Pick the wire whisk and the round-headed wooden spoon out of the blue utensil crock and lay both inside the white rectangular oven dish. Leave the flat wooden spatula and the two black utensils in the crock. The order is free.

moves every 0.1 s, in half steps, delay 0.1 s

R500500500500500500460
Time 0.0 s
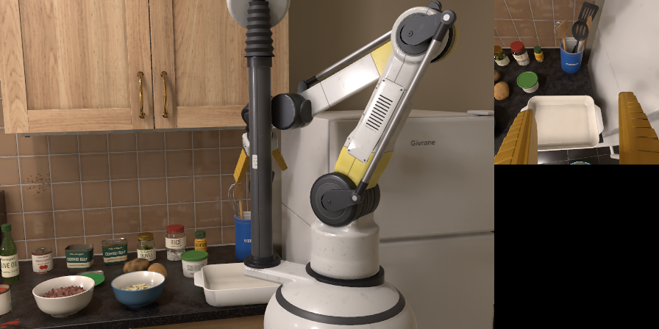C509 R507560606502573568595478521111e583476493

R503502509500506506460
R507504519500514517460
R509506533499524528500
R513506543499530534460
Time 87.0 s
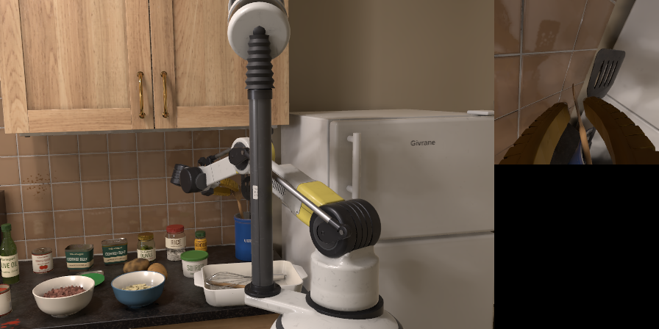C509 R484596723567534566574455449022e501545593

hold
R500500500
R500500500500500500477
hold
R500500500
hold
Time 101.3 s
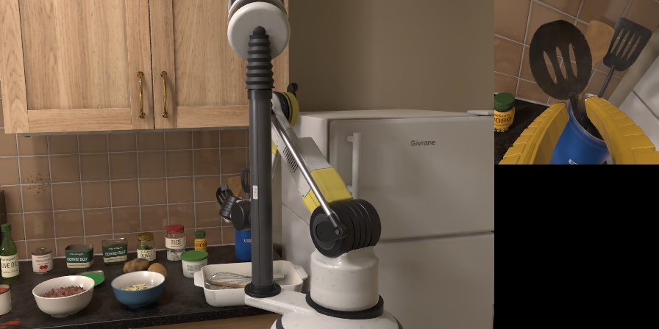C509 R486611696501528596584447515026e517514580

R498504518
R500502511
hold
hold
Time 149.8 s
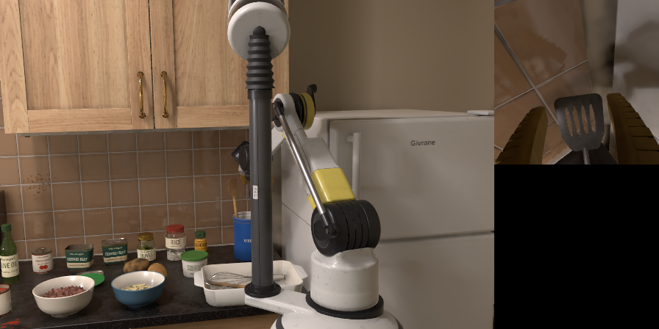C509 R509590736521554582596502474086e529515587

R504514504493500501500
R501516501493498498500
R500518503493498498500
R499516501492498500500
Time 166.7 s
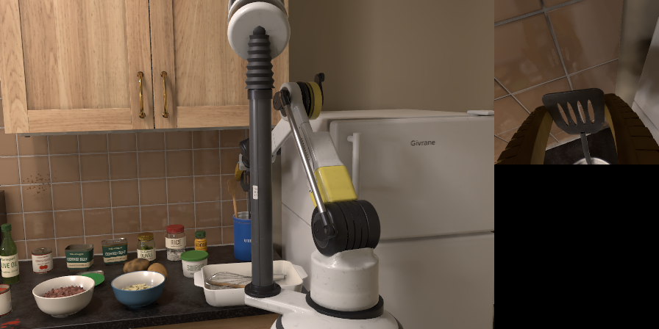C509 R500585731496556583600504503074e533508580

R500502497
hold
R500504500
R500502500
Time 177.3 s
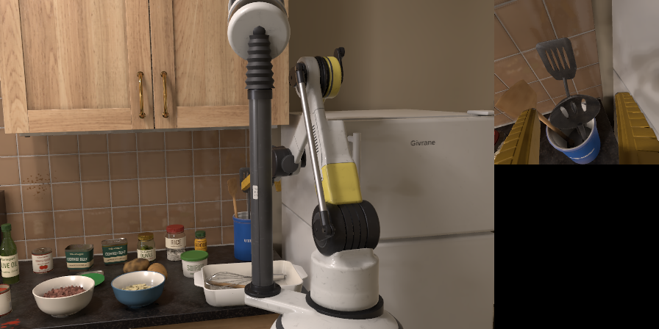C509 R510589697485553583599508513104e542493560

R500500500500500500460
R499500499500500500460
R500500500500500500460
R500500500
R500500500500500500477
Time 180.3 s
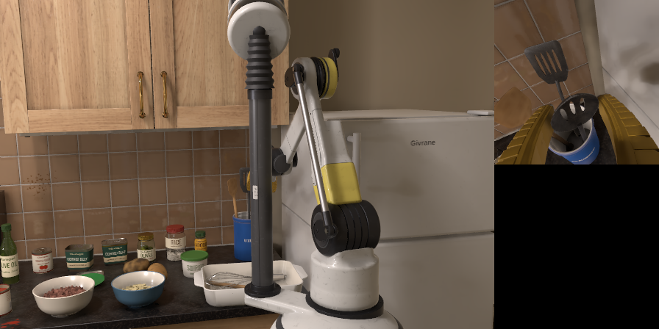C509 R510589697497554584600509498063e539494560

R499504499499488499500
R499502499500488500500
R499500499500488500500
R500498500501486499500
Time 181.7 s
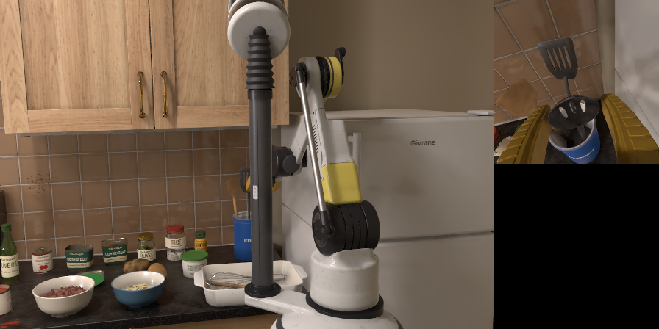C509 R510589697483553583598507516070e542493560

hold
hold
R499500499500500500494
hold
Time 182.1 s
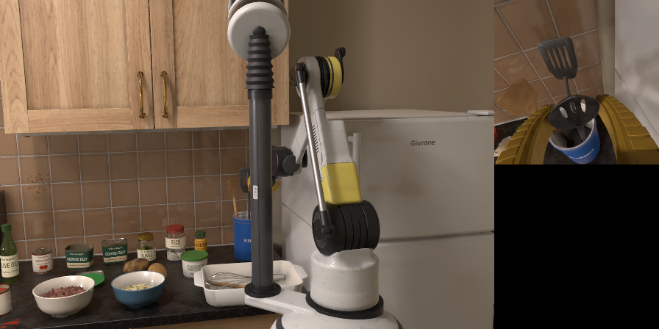C509 R510589697483553583598507516059e542493560

hold
hold
R500500500500502500500
R499500499499506499500
R497500497499508499500
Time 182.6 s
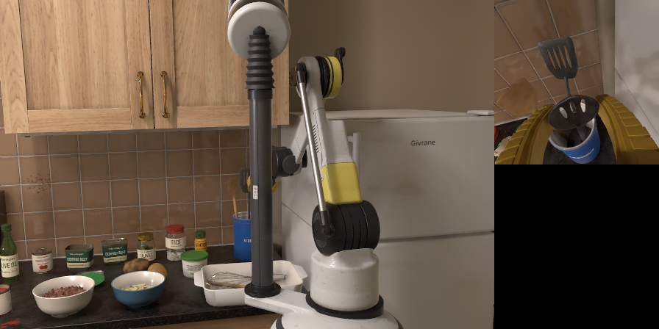C509 R510589697483553583599507515058e542493560

R497500497497508500500
R499502499497508500500
R499502499500510500500
R499500499500510500500
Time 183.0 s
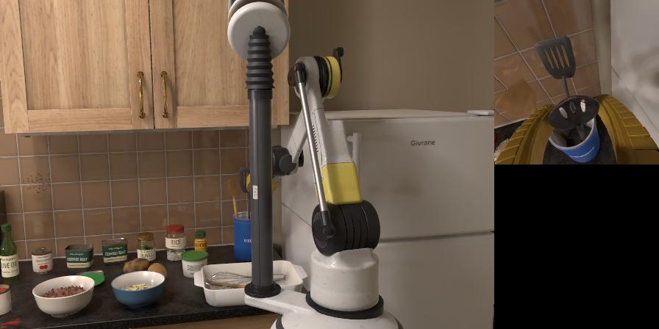C509 R509589697488555583599507510058e541493559

R497500500499510501500
R499500501497510500500
R500500500500510500500
R499500499500508500500
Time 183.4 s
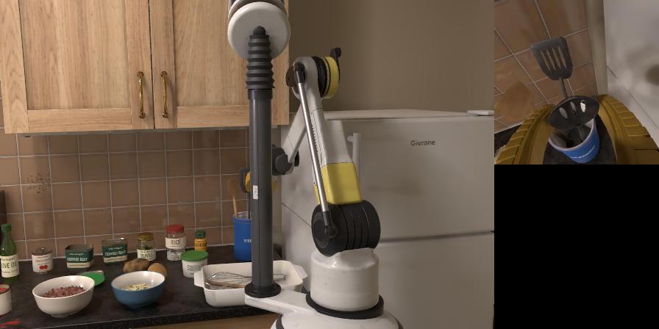C509 R509589697494555583600507503058e539493559

R500500500500508500500
R500500500500510500500
R500500500500510500500
R500500500500508500500
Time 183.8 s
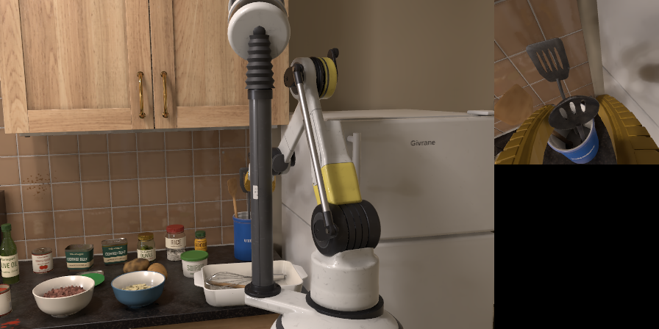C509 R509589696499555583600507496058e538494560

R500500500501506501500
hold
hold
hold
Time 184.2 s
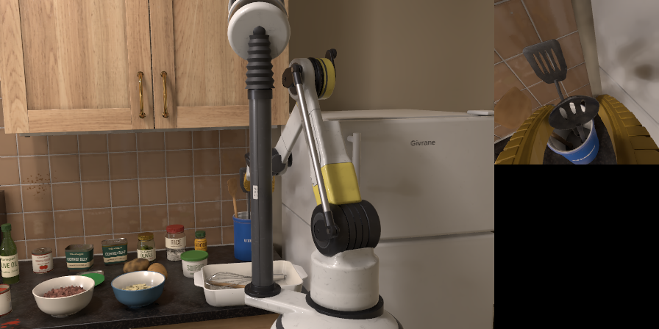C509 R509589696503554584599508492058e537494560

R503498500
R503496500
R501496499499500499500
hold
R500500500499502499500
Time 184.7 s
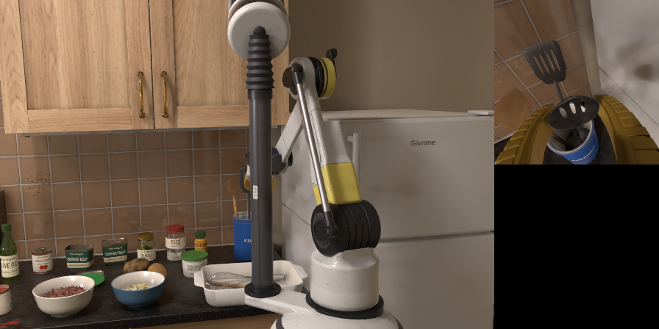C509 R509588696503555583599507492058e538494559

hold
R500502500
hold
R500502500
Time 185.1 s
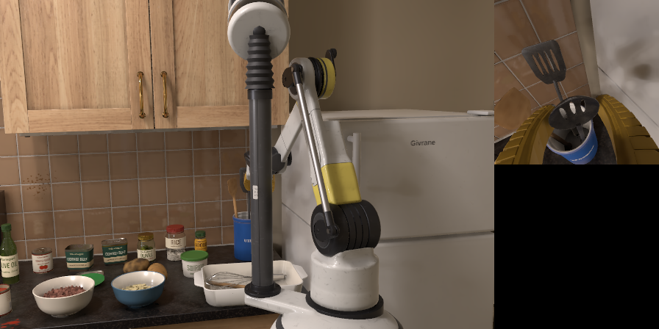C509 R509589696504555583599507491058e537494560

hold
hold
hold
R500500500499500501510
hold
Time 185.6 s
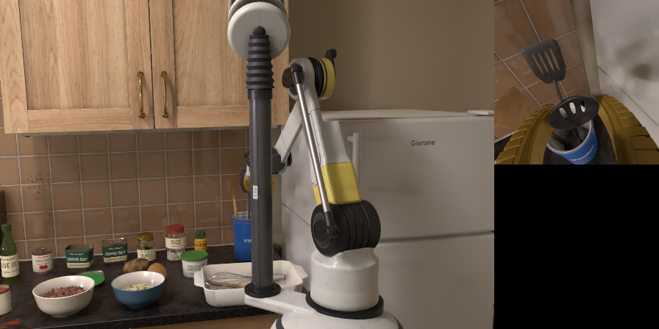C509 R509589696504555583599507491058e537494560

hold
hold
hold
R500500500500500500491
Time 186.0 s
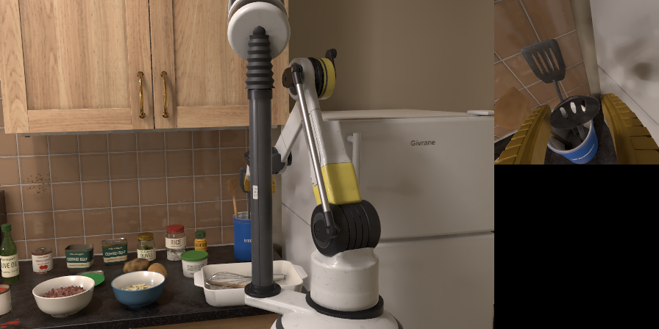C509 R509589696504556583599507491072e537494560

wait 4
R500500500500500500540
hold
hold
hold
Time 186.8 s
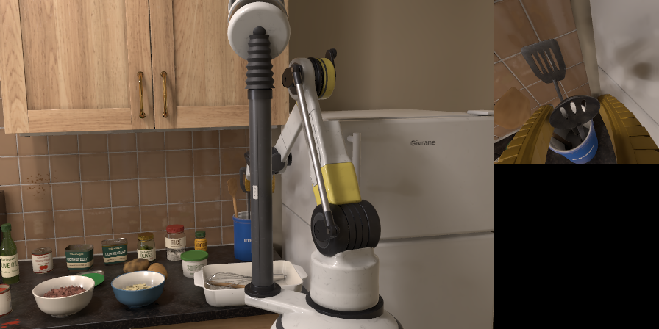C509 R509589696504556583599507491063e537494560

hold
hold
hold
hold
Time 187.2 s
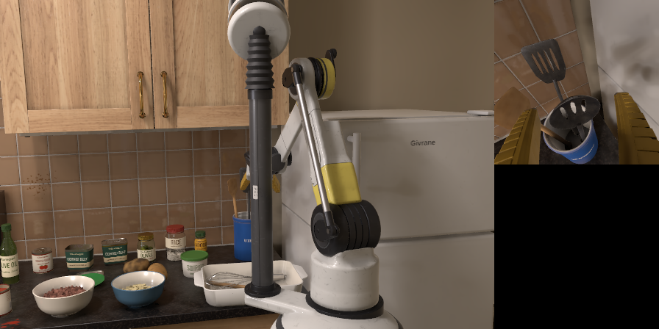C509 R509589696504556583599507491103e537494560

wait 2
R499492487
R498482472
R498476458500498497500
R498476449
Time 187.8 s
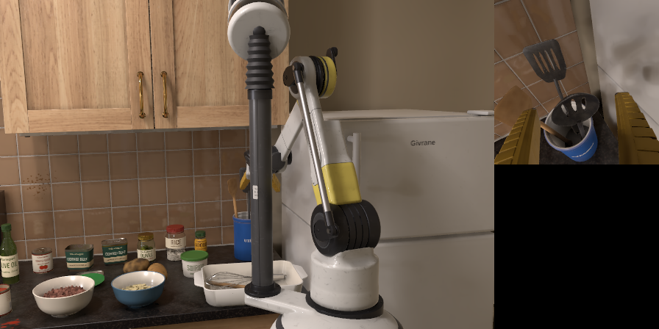C509 R509587694504556583599507491104e538492557

R496478435497498497500
R494478421493498496500
R493478405492498494500
R488484398493498496500
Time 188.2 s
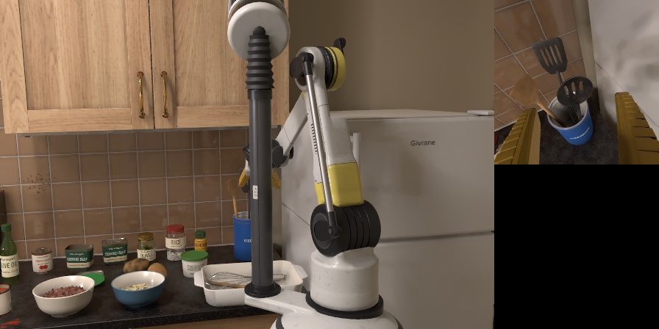C509 R508582680504558582600504492104e541488545

R486490392492498497500
R484494393490496498500
R481498396489496497500
R481500405490496498500
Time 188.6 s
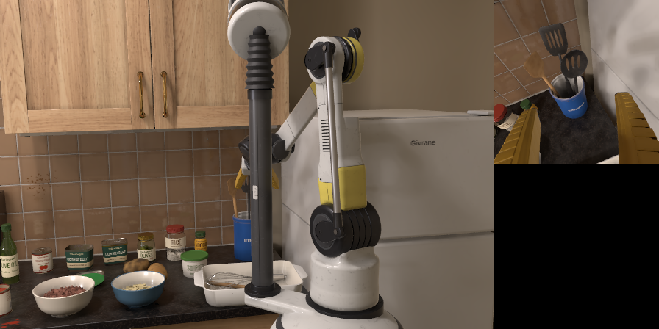C509 R505580658504562578600502494104e548484528

R480500415490496498500
R483500427493496498500
R485500440494496500500
R487500454494496500500
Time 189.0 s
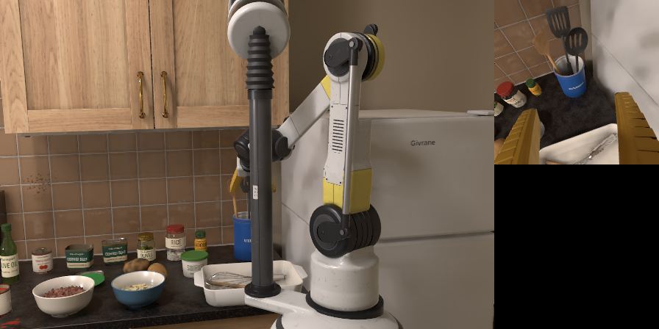C509 R501579640503566575600500497104e555484516

R491500476
hold
hold
R500500500
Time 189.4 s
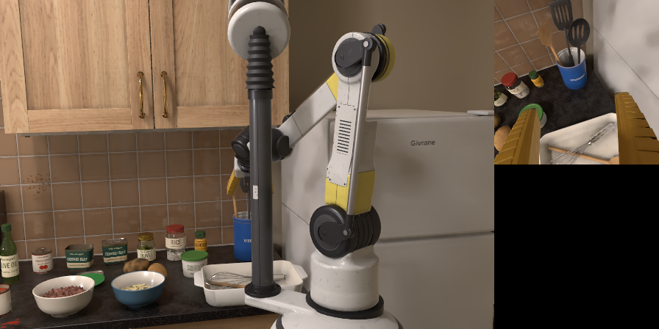C509 R500579634502568573600499498104e559485513

hold
hold
hold
hold
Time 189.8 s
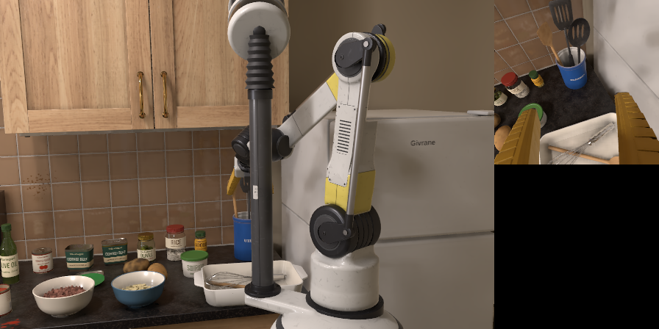C509 R500579634502568573600499498104e559485512

hold
hold
hold
hold
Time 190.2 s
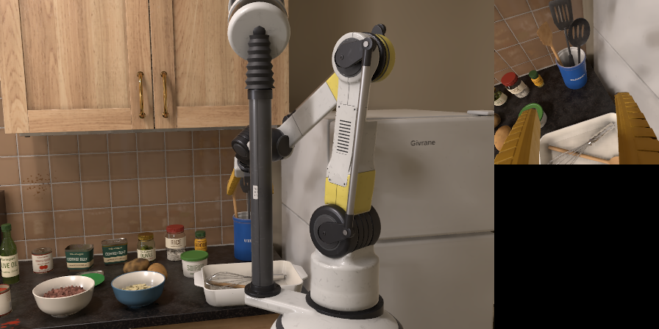C509 R500579634501568573600500498104e559485512

hold
hold
hold
hold
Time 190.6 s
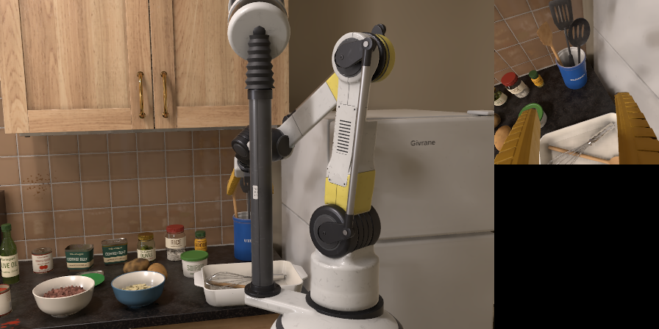C509 R500579634501568573600500498104e559485512

done
